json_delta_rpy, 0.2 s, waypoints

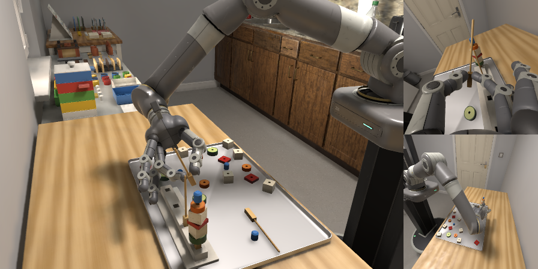R 636 100 128, -18 93 -32, 92 5 -38, 6, tips 0 -18 175, 30 97 176, 0 12 177, -30 97 176. Base. Camera 754 709 519, -22 -87 -44, -97 24 1

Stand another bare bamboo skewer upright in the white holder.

{"arm": {"position": {"x": 17.0, "y": -14.5, "z": -20.0}, "rotation": {"roll": 8.4, "pitch": -13.3, "yaw": 2.5}, "grip": 0.00, "thumb": {"thumb_x": 0.0, "thumb_y": 10.1, "thumb_z": -4.0}, "index": {"index_x": 0.0, "index_y": 0.4, "index_z": -0.2}, "middle": {"middle_x": 0.0, "middle_y": -15.7, "middle_z": -6.8}, "ring": {"ring_x": 0.0, "ring_y": 0.4, "ring_z": -0.1}}, "base": {"forward": 0.1, "left": 0.0, "turn_left": 0.0}}
